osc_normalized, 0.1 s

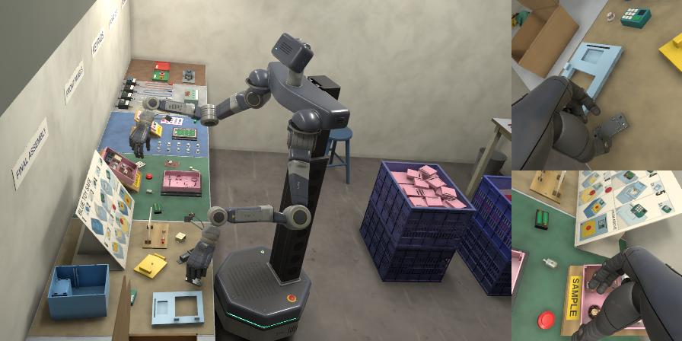R 587 -298 149, 0 0 -100, 63 78 0, 57, tips 15 -10 124, 21 62 126, 4 62 126, -10 40 66, -21 38 62. L 549 390 35, 0 0 -100, -73 -68 0, 20, tips 14 -22 124, 15 -71 126, 6 -44 74, -10 -40 66, -22 -39 60. Base. Camera 963 1493 1255, -40 -74 -53, -91 40 13

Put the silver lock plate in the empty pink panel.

[0.000, 0.000, 0.000, 0.000, 0.000, 0.000, -0.20, 0.000, 0.000, 0.000, 0.000, 0.000, 0.000, 0.000, 0.000, 0.000, 0.000, 0.000, 0.000, 0.000, 0.000, 0.000, -0.002, 0.001, -0.045, 0.000, 0.000, 0.000, 0.59, 0.000, 0.000, 0.000, 0.000, 0.000, 0.000, 0.000, 0.000, 0.000, 0.000, 0.000, 0.000, 0.000, 0.000, 0.000, 0.000, 0.000, 0.000]
